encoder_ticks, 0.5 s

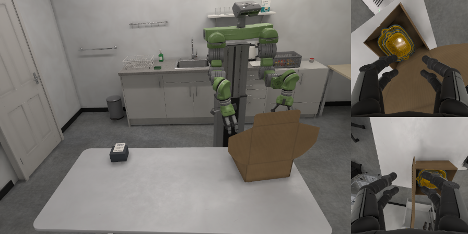R joints 13 52 35 22 147 129 -53, 708 -280 420, 14 20 -97, -99 5 -13, 52, tips 18 -34 146, 18 34 147, -18 34 147, -18 -33 146. L joints -11 19 60 40 67 -150 -54, 602 71 385, 7 -10 -99, 63 77 -3, 51, tips 18 34 146, 18 -34 146, -18 -34 146, -18 34 146. Torso joints 841. Base. Camera 1771 -675 1102, -88 7 -47, 12 99 -6
2193,2643,2443,2298,3723,3517,1440,52,18,-34,146,18,34,147,-18,34,147,-18,-33,146,1920,2259,2733,2505,2812,343,1436,51,18,34,146,18,-34,146,-18,-34,146,-18,34,146,841,0,0,2048

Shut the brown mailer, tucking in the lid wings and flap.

2193,2641,2443,2299,3723,3517,1441,52,18,-34,146,18,34,147,-18,34,147,-18,-34,146,2038,2460,2568,2509,2890,295,1041,51,18,34,146,18,-34,146,-18,-34,146,-18,34,146,841,0,0,2048
